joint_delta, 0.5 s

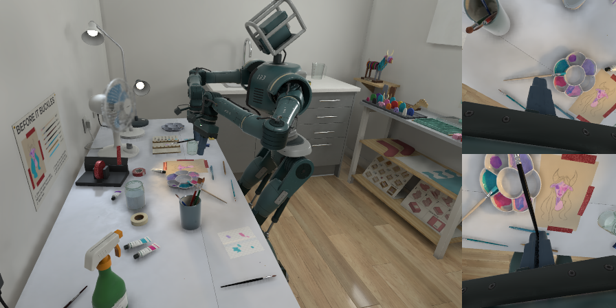R joints 89 8 -92 92 -91 88 -113, 407 47 178, 0 0 -100, 31 -95 0, 3. L joints 70 59 -67 124 70 -98 79, 422 255 201, 24 9 -97, 34 -94 -1, 0. Torso joints 369. Base. Camera 577 1319 685, -23 -88 -42, -97 24 3

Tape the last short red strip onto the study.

R500501500501500499499497 L500499500500500499501501 B516444499
